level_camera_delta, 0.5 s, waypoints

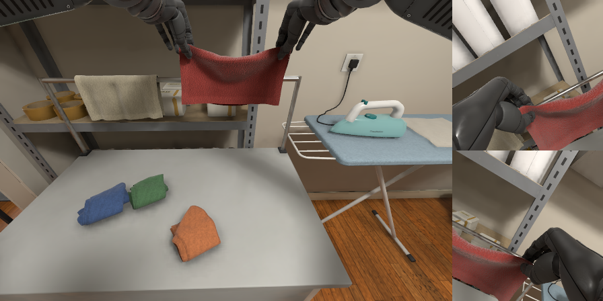R 132 62 488, -20 87 44, -2 -46 89, 1, tips 14 38 124, 18 55 126, 4 53 125, -12 57 120, -28 57 108. L -90 60 483, 18 87 46, 2 46 -89, 2, tips 16 -40 123, 20 -57 125, 4 -57 125, -12 -57 120, -28 -57 109. Base. Head 0 27. Camera 1280, 0 59 80, 100 0 0

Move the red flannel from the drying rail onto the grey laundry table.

R508552476496500500499t504526488i502483493m500493497r500500500l501499500 L508552476495500500498t503477489i500515494m500507497r500499500l500500500 E500500
